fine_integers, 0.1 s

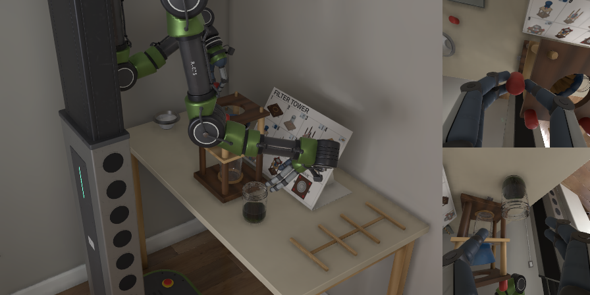R 356 -279 186, -39 58 -71, -83 -56 0, 95, tips 0 -57 145, 12 56 147, -12 56 147. L 394 126 333, 0 1 -100, 8 -100 -1, 20, tips 0 19 144, 12 -18 147, -12 -17 146. Base. Camera -596 -1386 1170, 48 71 -52, 83 -56 0
35607,-27896,18633,-23149,12258,9476,9528,0,-5669,14540,1151,5574,14667,-1152,5565,14671,39395,12602,33296,-31275,-1238,24,1950,0,1919,14438,1151,-1815,14669,-1152,-1668,14588,0,0,0

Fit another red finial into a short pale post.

35579,-27911,18641,-23148,12253,9474,9576,0,-5745,14519,1151,5612,14662,-1152,5603,14666,41192,5876,36641,-31405,-831,9,452,0,438,13850,1152,-249,14081,-1151,-519,14118,0,-8,0
